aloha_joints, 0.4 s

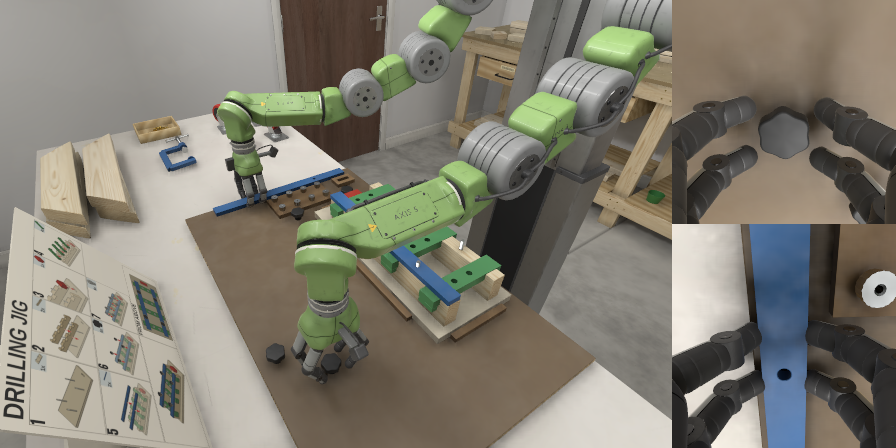R joints 21 28 25 41 143 113 32, 589 -390 887, 0 0 -100, -1 100 0, 23, tips 18 -20 146, 18 20 146, -18 20 146, -18 -20 146. L joints -2 46 8 33 34 -106 -145, 666 177 898, 0 0 -100, 100 0 0, 36, tips 19 26 147, 18 -26 146, -18 -26 146, -18 26 146. Torso joints 799. Base. Camera 845 506 1481, -40 -68 -61, -86 52 -1
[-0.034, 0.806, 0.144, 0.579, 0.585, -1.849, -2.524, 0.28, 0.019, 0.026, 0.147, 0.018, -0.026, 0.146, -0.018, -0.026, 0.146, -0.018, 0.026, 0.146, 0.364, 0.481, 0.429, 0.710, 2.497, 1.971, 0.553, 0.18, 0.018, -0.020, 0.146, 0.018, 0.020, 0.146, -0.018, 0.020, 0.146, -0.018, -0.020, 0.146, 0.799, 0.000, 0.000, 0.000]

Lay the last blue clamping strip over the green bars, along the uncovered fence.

[-0.034, 0.804, 0.146, 0.581, 0.586, -1.850, -2.523, 0.29, 0.019, 0.026, 0.147, 0.018, -0.026, 0.146, -0.018, -0.026, 0.146, -0.018, 0.026, 0.146, 0.364, 0.464, 0.475, 0.723, 2.465, 2.033, 0.520, 0.06, 0.018, 0.009, 0.130, 0.018, -0.021, 0.121, -0.018, -0.022, 0.120, -0.018, 0.022, 0.120, 0.799, 0.000, 0.000, 0.000]
